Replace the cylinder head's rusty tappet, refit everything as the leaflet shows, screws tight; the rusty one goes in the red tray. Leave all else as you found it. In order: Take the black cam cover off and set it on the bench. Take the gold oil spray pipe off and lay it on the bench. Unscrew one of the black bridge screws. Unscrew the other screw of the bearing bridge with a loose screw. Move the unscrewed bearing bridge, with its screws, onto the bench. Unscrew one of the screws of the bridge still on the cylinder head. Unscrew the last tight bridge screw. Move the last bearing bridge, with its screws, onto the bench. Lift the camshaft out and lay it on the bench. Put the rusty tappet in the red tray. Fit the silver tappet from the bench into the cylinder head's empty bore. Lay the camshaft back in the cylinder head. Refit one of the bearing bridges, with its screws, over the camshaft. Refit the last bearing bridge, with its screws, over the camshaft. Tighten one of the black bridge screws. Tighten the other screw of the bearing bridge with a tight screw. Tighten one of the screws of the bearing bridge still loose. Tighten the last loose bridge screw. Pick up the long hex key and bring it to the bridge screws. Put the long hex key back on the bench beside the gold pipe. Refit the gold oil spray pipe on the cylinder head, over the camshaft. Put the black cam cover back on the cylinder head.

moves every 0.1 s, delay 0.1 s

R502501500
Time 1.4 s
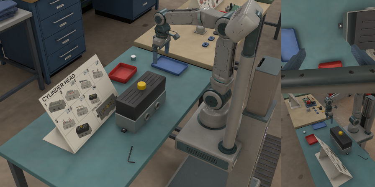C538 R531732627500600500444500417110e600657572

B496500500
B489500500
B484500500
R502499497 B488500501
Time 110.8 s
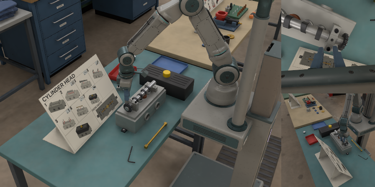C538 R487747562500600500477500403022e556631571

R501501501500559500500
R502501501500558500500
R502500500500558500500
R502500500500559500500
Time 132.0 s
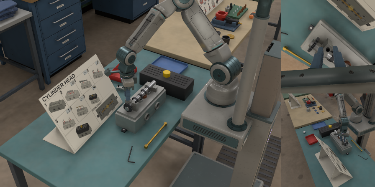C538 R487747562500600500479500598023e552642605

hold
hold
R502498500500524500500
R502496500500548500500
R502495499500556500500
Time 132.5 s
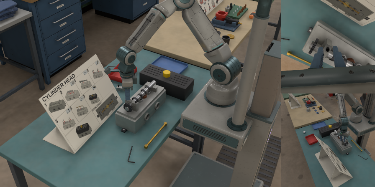C538 R487747562500600500504500600023e552640603

R502495500499556500500
R501497501499557500500
R502499501500557500500
R504500499500557500500
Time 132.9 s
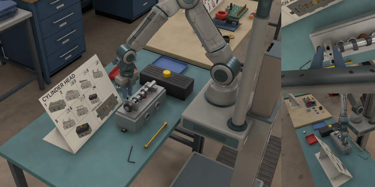C538 R487745562500600500579500562023e555635594

R506500497500556500500
R507500497500556500500
R507501497500557499500
R508500496500557500500
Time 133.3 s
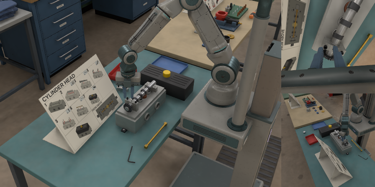C538 R489745561500600500598500480023e557631585

R510500495500556500500
R510500495500556500500
R509501495500557500500
R510501495500557500500
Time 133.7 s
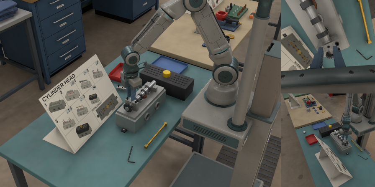C538 R492745559500600500549500413023e560629577

R510500495500557500500
R509500495500557500500
R508500496500557500500
R506500497500556500500
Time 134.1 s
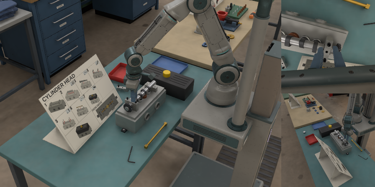C538 R496745556500600500465500406023e562627570

R505500498499556500500
R504501499499557500500
R503501500500557500500
R503502500501557500500
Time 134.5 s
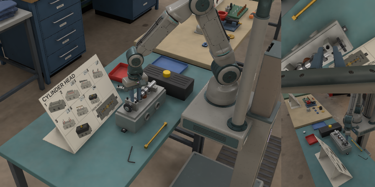C538 R497745556500600500406500465023e564627565

R502504499500557500500
R502505500500557500500
R501505501500557500500
R501505500500556500500
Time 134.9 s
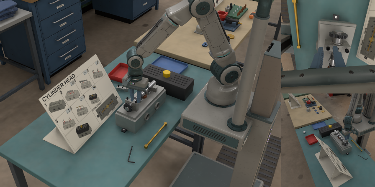C538 R497747556500600500413500549023e564627560

R502505500500552500500
R502503500500533500500
hold
hold
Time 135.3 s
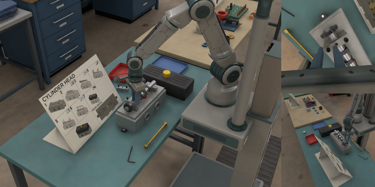C538 R497748555501600499457501590023e563628555

R501500501501500501500
hold
R502500500500500500500
hold
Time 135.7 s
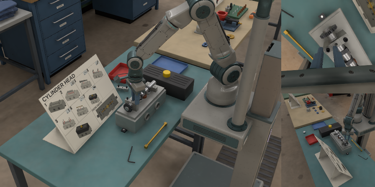C538 R497748555500600500457500590023e563628555

R502501500500496500478
R502501500500475500500
R502501501500453500500
R502501501500443500500
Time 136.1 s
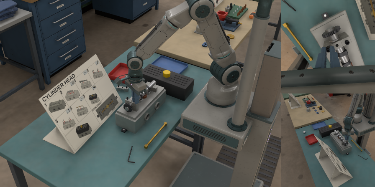C538 R497748555500600500436500576008e563628556

R502501501500441500500
R502501501499441500500
R502501501499441500500
R502501501500442500500
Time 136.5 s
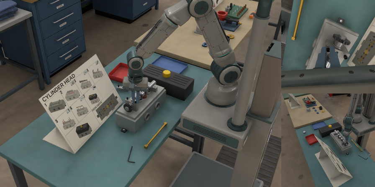C538 R497748555500600500400500498008e563627561

R501501501500442500500
R501501501500441500500
R501500501500441501500
R501500501500441501500
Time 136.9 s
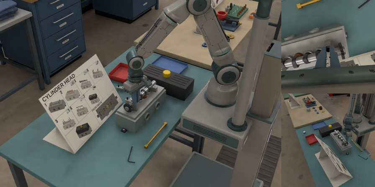C538 R497748555500600500439500421008e562628567

R501500501500441500500
R501500501500442500500
R501500501500442501500
R501500501500441501500
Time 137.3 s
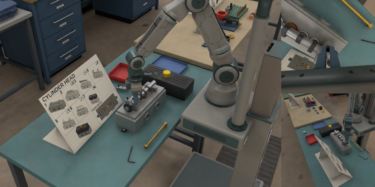C538 R497748555500600500523500403008e561628572

R501500501500441501500
R501500501500441501500e488509519
R501500501500441501500
R501500501500442500500
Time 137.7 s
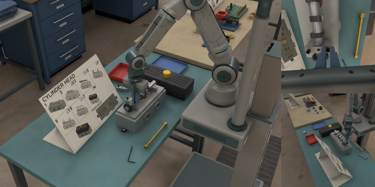C538 R497748555500600500590500457008e560629579

R501500501501442501500
R501500501500441501500
R501500501500441501500
R501500501500442500500
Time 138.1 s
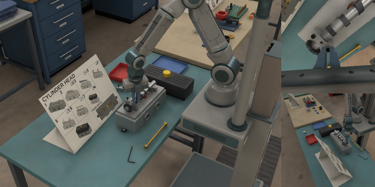C538 R497748555500600500590500543008e559631587

R501500501500450500500
R501500501500491501500
R501500501500535501514
R501500501500555500500
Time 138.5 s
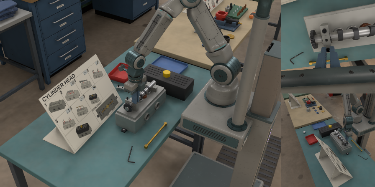C538 R497748555500600500568500574008e557633593

R501500501500560500500
R502500500500560500500
R503500499500559500500
R502500499500558500500
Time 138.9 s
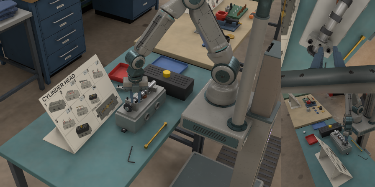C538 R497748556500600500600500493022e559630584

R502499500500558500500
R502498501500559500500
R502499500500559500500
R501500500500558500500
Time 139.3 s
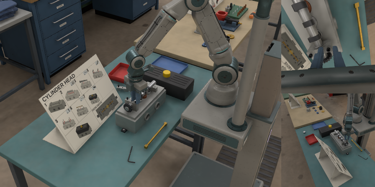C538 R497748556500600500557500418022e561628576

R501500500500558500500
R502500501500559500500
R502500501500559500500
R502501500499559500500
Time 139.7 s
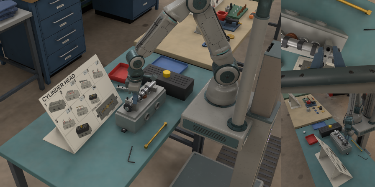C538 R497747556500600500472500404022e562628570

R502501500499558500500
R502500500500558500500
R502500500500559500500
R502500500500559500500
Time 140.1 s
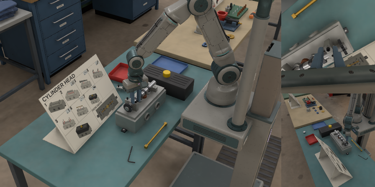C538 R497748555500600500408500461022e563627565

R501501501500559500500
R501501500500558500500
R502501500500558500500
R502502500500559500500
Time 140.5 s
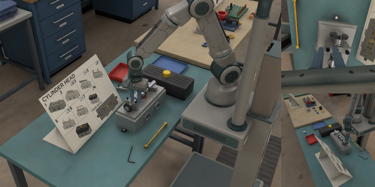C538 R497748556500600500412500547022e563627560

R502502500500555500500
R502501500501534500500
hold
R501500501500501500500
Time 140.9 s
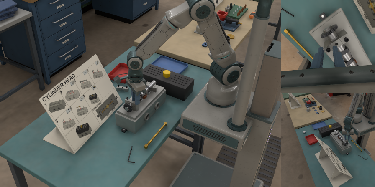C538 R497748555500600500457500590022e564628555

hold
R501501500500496500478
R502500500500475501500
R502500501500453501500
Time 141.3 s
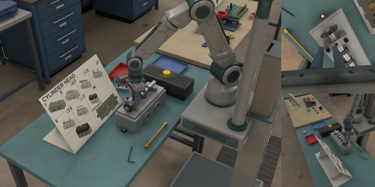C538 R497748555500600500451500587010e563628555

R502500501500443500500
R502500501500441500500
R502500501500441500500
R502500501500442500500
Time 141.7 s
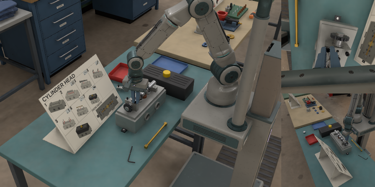C538 R497748555500600500402500520009e563628560

R502500501500442500500
R501500501500441500500
R501500501500441500500
R501500501500441500500
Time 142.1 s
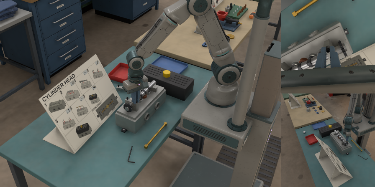C538 R497748555500600500423500437009e562627565

R501500501500441501500e489506516
R501500501500442501500
R501499501500442500500
R501499501500441500500
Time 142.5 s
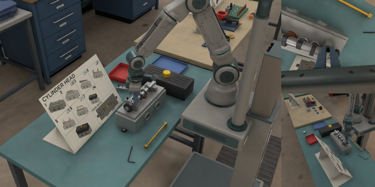C538 R497748555500600500501500400008e562628572

R501499501500441501500
R501499500500442501500
R501499500500442501500
R501499500500441500500
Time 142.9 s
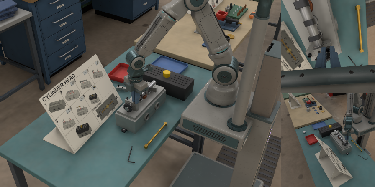C538 R497748556500600500578500437008e561629578

R501499500500441500500
R501499501500441501500
R501499501500442501500
R501499501500442501500
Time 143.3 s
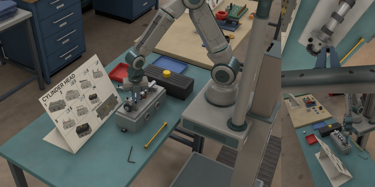C538 R497748556500600500598500522008e559631585

R501499501500441500500
R501499501500449500500
R501499501500491501500
R502499500500535501514
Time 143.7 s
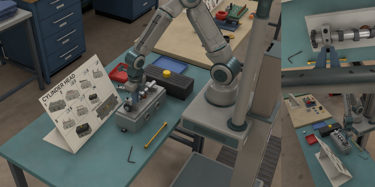C538 R497748556500600500556500583008e557634593

R502499500500556500500
R502499500500559500500
R502500500500559500500
R503501500500559500500
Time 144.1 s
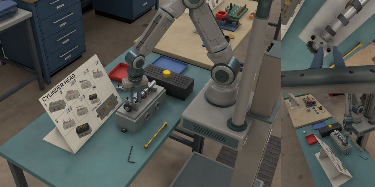C538 R497748556500600500599500516022e559631586

R502500500500559500500
R502499500499558500500
R502498501499558500500
R502499501500559500500
